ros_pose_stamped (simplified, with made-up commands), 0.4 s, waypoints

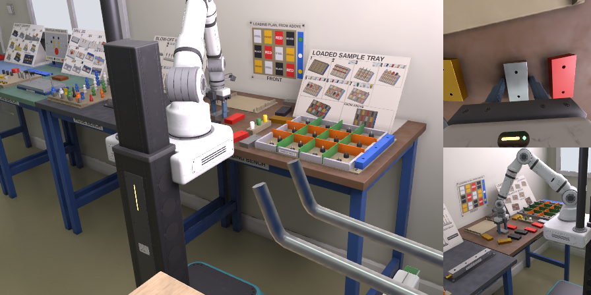R 495 219 13, 0 0 -100, -13 -99 0, 54. Base. Camera -989 -978 673, 71 58 -40, 61 -79 -6
pose: {position: {x: 0.4946, y: 0.2192, z: 0.0135}, orientation: {x: 0.998, y: -0.064, z: 0.001, w: 0.000}}
gripper: {position: 0.0539}
base: {forward: 0.0000, left: 0.0000, turn_left: 0.000}

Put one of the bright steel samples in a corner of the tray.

pose: {position: {x: 0.4946, y: 0.2192, z: 0.0130}, orientation: {x: 0.998, y: -0.063, z: 0.001, w: 0.000}}
gripper: {position: 0.0150}
base: {forward: -0.0001, left: 0.0000, turn_left: 0.000}
